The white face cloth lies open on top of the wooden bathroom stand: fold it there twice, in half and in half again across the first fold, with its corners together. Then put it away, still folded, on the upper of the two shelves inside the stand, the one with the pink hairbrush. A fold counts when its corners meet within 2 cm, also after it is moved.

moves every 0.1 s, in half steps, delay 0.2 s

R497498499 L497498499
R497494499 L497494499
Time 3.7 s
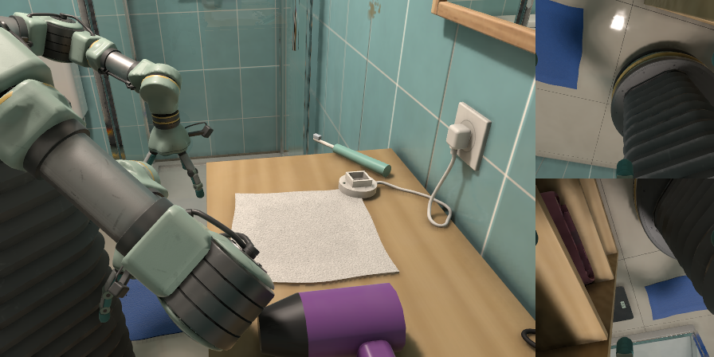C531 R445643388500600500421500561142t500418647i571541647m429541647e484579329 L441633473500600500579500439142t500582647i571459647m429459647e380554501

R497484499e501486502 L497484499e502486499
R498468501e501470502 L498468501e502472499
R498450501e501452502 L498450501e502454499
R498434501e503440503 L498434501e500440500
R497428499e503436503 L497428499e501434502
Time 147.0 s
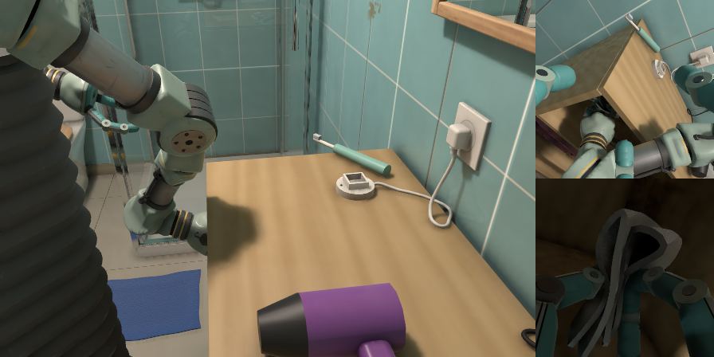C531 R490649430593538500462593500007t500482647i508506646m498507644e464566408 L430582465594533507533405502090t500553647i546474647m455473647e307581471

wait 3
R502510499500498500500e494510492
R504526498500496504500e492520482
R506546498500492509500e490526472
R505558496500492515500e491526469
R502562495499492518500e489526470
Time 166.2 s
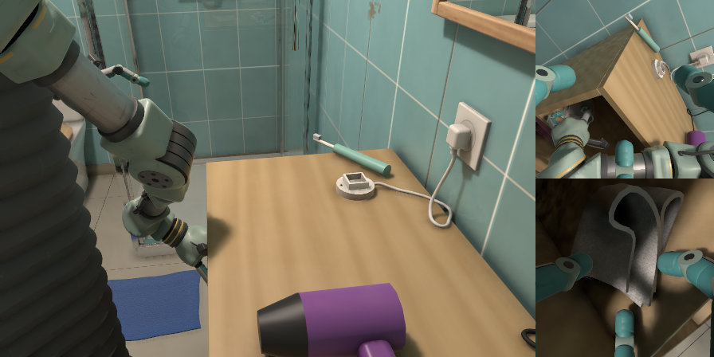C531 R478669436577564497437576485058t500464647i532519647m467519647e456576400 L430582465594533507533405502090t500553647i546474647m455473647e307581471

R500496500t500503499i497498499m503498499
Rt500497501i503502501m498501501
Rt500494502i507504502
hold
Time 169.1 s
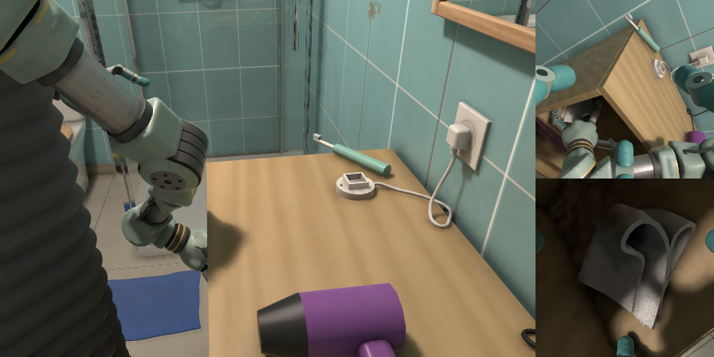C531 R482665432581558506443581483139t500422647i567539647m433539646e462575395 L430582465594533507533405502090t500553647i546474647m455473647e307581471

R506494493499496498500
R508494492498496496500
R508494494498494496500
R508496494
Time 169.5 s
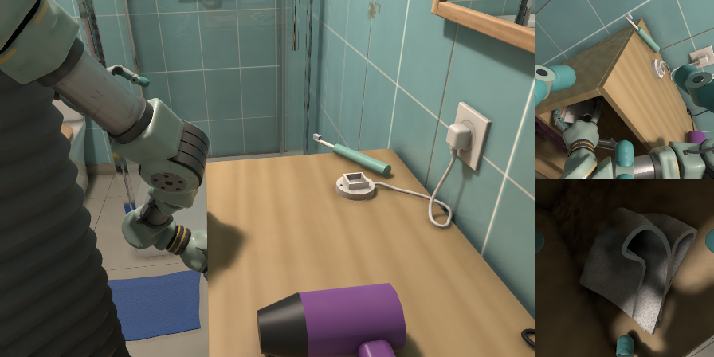C531 R483665431582557507445581482139t500422647i567539647m433539646e462575394 L430582465594533507533405502090t500553647i546474647m455473647e307581471

R508496494499494498500
R508496494499494498500
R510496493499492498500
R511496495499490498500
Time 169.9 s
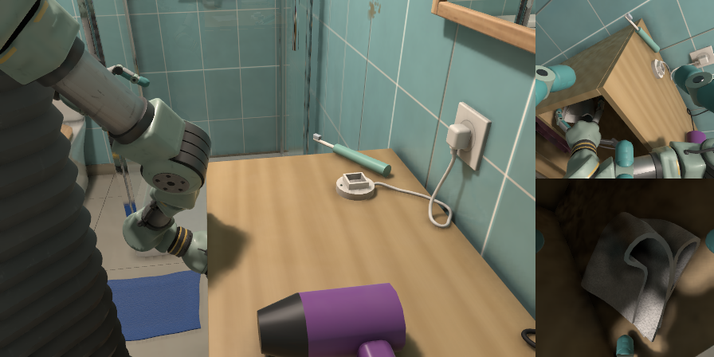C531 R484665430582556509446582480139t500422647i567539647m433539646e463575393 L430582465594533507533405502090t500553647i546474647m455473647e307581471

R512498497498486496500
R515498500497480497500
R513500501497476497500
R514500503497474497500e514496483
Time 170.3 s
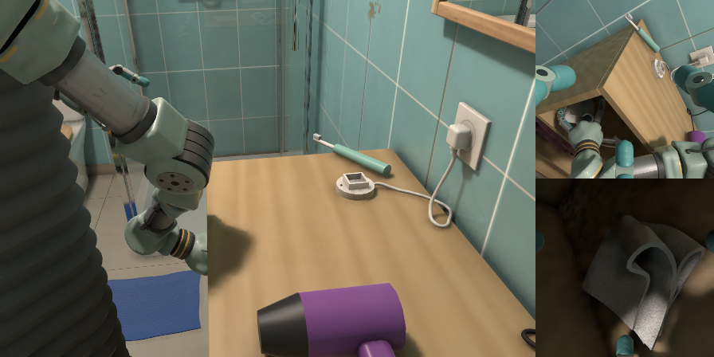C531 R486665430582555514449582476139t500422647i567539647m433539646e465574392 L430582465594533507533405502090t500553647i546474647m455473647e307581471

R509500500e508500483
R504500500
hold
R499498498500498500500
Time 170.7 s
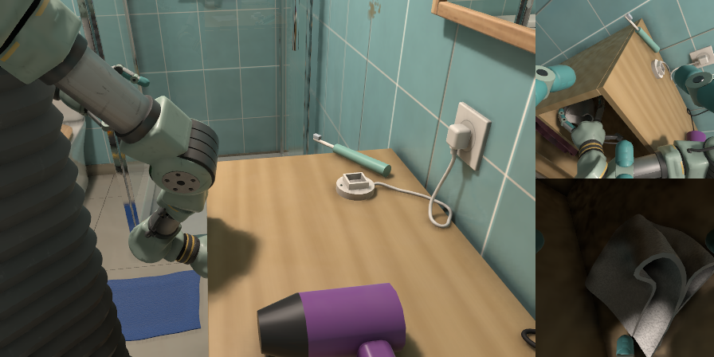C531 R488665431581554522453583469139t500422647i567539647m433539646e467574390 L430582465594533507533405502090t500553647i546474647m455473647e307581471

hold
hold
R498498501499498498500t500503499i498499500m502498500
R499498503497498499500t500506502i491495503m508495503
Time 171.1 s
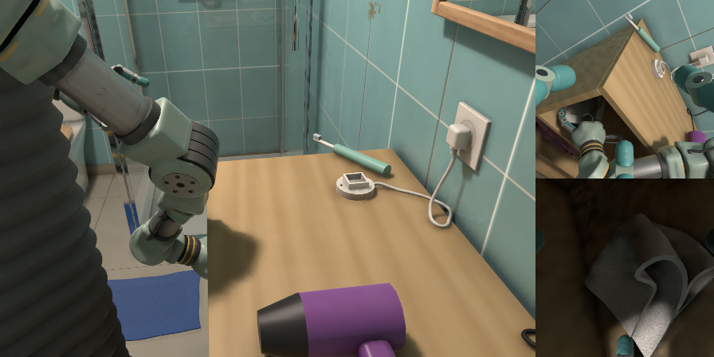C531 R488665431581554523453583468139t500422647i567539647m433539646e467574390 L430582465594533507533405502090t500553647i546474647m455473647e307581471

R498500505495496498500t500502500i497498500m503498500
R496500506t500504501i493496502m507496502
R496500506497496499500t500516502i479488502m522487502
R497500503500496500500t500502499i499499499m501499499
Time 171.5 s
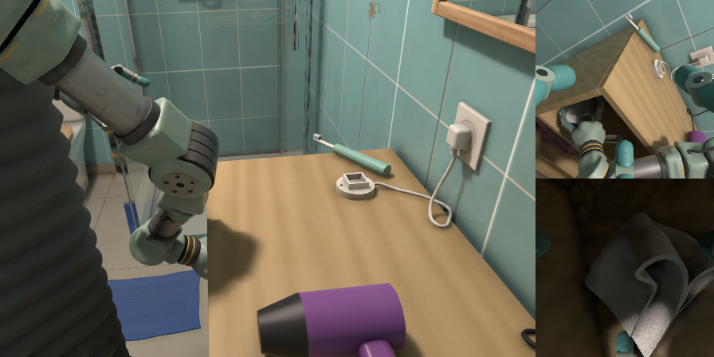C531 R488665431581554523454582466128t500427648i562535648m438536648e466574391 L430582465594533507533405502090t500553647i546474647m455473647e307581471

R497502503503496501500t500499498i504502497m496502497
R498504501505496502500t500500499i499500499m500500499e499506492
R498504501508496503500t500514501i482490500m518490500
R497506499508498503500t500503500i498499500m502499500
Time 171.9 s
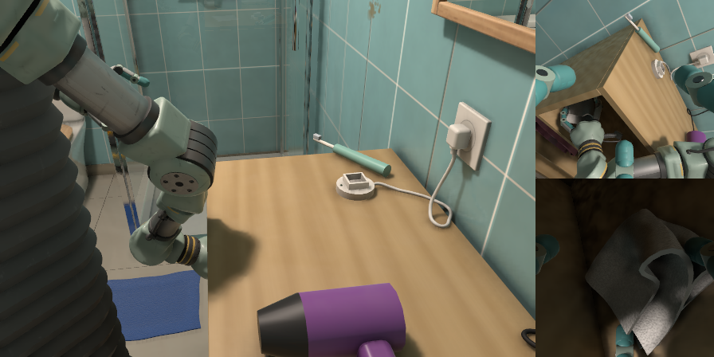C531 R488666432580554525455582465116t500432647i557532647m443533647e466574391 L430582465594533507533405502090t500553647i546474647m455473647e307581471

R499504498510498502500t500497499i507504499m493504499
R499504498510498502500
Ri506503499
Rm498501499
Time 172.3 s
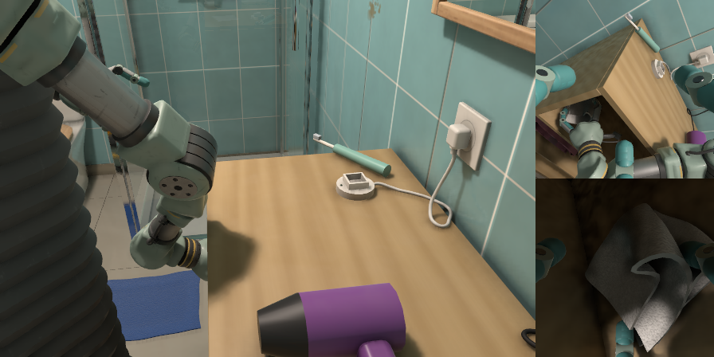C531 R488667432579554529454583469111t500435647i554531648m445531648e466575389 L430582465594533507533405502090t500553647i546474647m455473647e307581471

hold
hold
hold
R496498500500494500500
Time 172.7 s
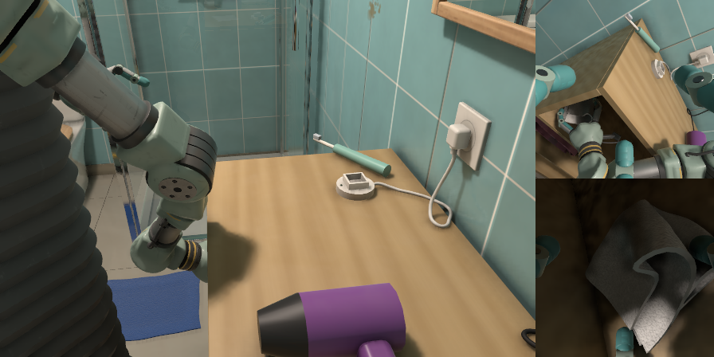C531 R488668432578554530454584470114t500435647i556532647m443533647e466575389 L430582465594533507533405502090t500553647i546474647m455473647e307581471

R493500499498490501500t500502500e502502490
R493500499497488499500t500501500i499500500m501500500
R494500496497490499500t500503500i497499500m503499500
R496500495t500506500i493496501m508495501
R498500494497494499500t500502500i498499500m502498500
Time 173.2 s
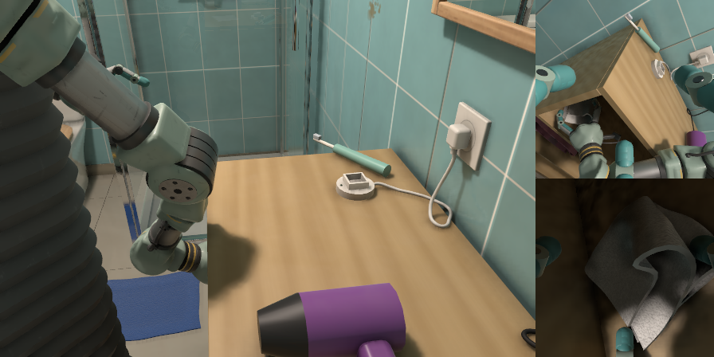C531 R487668432577554534456583467112t500436647i556532647m444532647e466575387 L430582465594533507533405502090t500553647i546474647m455473647e307581471

Rt500504500i493496500m507496500
R500500496t500515500i480489499m520489499
R500500496499498498500t500502500i498499500m501500500
R499500494t500503499i494497499m507496499
